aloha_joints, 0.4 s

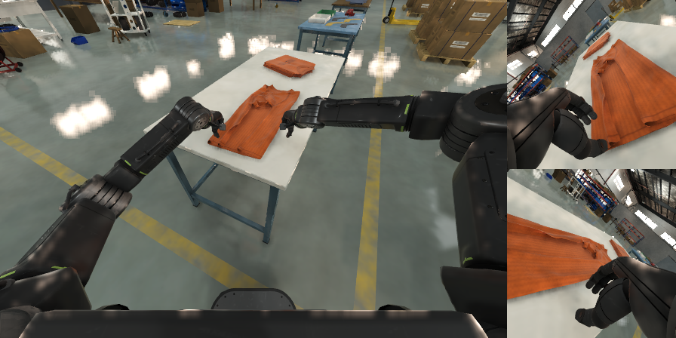R joints 105 33 -121 89 53 -39 73, 664 -127 954, 20 4 -98, 96 17 21, 32, tips 12 17 105, 18 61 105, 4 62 105, -10 62 102, -24 64 92. L joints 58 30 -51 89 33 -68 35, 663 133 952, 20 -3 -98, -96 17 -20, 32, tips 13 -17 105, 18 -61 105, 3 -61 105, -11 -62 102, -23 -64 92. Torso joints 693. Base. Head 0 50. Camera 131 0 1359, 64 0 -77, 0 -100 0
[1.020, 0.528, -0.887, 1.556, 0.583, -1.191, 0.614, 0.39, 0.013, -0.017, 0.105, 0.018, -0.061, 0.105, 0.003, -0.061, 0.105, -0.011, -0.062, 0.102, -0.023, -0.064, 0.092, 1.828, 0.569, -2.103, 1.550, 0.922, -0.676, 1.271, 0.40, 0.012, 0.017, 0.105, 0.018, 0.061, 0.105, 0.004, 0.062, 0.105, -0.010, 0.062, 0.102, -0.024, 0.064, 0.092, 0.693, 0.000, 0.000, 0.000, 0.001, 0.872]

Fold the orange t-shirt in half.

[1.020, 0.527, -0.887, 1.554, 0.583, -1.191, 0.614, 0.39, 0.012, -0.017, 0.104, 0.017, -0.061, 0.105, 0.003, -0.062, 0.105, -0.011, -0.062, 0.102, -0.023, -0.064, 0.092, 1.828, 0.568, -2.104, 1.549, 0.923, -0.675, 1.270, 0.40, 0.012, 0.017, 0.105, 0.017, 0.062, 0.105, 0.004, 0.062, 0.105, -0.010, 0.062, 0.102, -0.024, 0.064, 0.092, 0.693, -0.003, 0.124, -0.136, 0.001, 0.872]
